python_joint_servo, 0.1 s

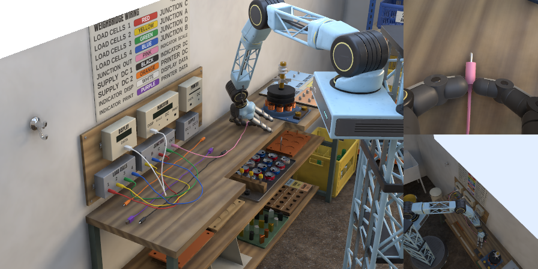R joints 60 84 -3 72 97 -25 32, 340 -775 813, -23 -50 -84, -96 27 11, 5, tips 0 -16 158, 30 114 166, 0 13 161, -30 114 166. Torso joints 800. Base. Camera 536 1766 2041, 1 -89 -45, -100 -1 1
arm.servo_j([1.046, 1.465, -0.045, 1.265, 1.701, -0.428, 0.553])
arm.gripper.move(0.005)
arm.move_thumb(0.000, -0.016, 0.158)
arm.move_index(0.030, 0.114, 0.166)
arm.move_middle(0.000, 0.013, 0.161)
arm.move_ring(-0.030, 0.114, 0.166)
torso.move(0.800)
base.move(0.000, 0.000, 0.000)

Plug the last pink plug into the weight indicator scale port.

arm.servo_j([1.028, 1.415, -0.074, 1.334, 1.653, -0.395, 0.623])
arm.gripper.move(0.000)
arm.move_thumb(0.000, -0.004, 0.151)
arm.move_index(0.030, 0.115, 0.165)
arm.move_middle(0.000, -0.006, 0.148)
arm.move_ring(-0.030, 0.115, 0.165)
